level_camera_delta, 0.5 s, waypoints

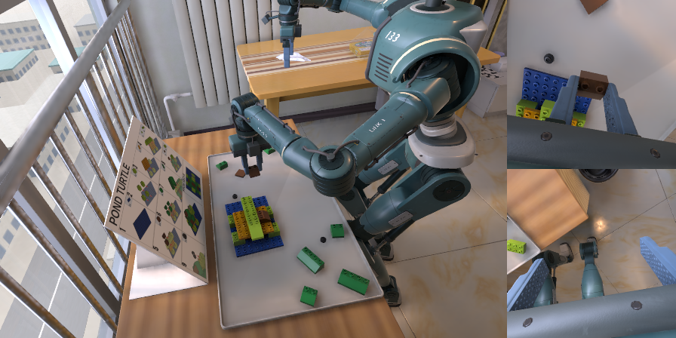R 96 445 1166, 0 100 0, 20 0 98, 110. L -52 604 727, 1 100 0, 95 -1 31, 30. Base. Camera 700, -5 64 77, 100 8 0

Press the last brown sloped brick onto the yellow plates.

R499500500 L480490420500578500470 B500500500
